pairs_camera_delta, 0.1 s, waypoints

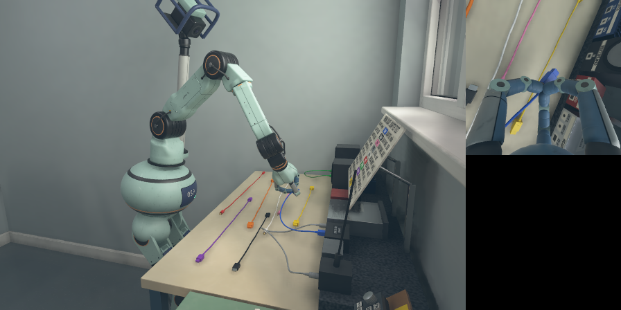R 236 143 1229, 44 69 57, 89 -24 -39, 2, tips 0 -10 132, 6 4 130, -8 6 132. Base. Camera 487, -3 -98 -21

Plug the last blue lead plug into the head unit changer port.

position x=-6 y=+7 z=-62 rotation rx=+2.6 ry=+24.6 rz=+4.4 grip=-2 thumb thumb_x=+0 thumb_y=+6 thumb_z=-3 index index_x=-5 index_y=-3 index_z=-3 middle middle_x=+8 middle_y=-5 middle_z=-5 | base forward=+0 left=+0 turn_left=+0.0
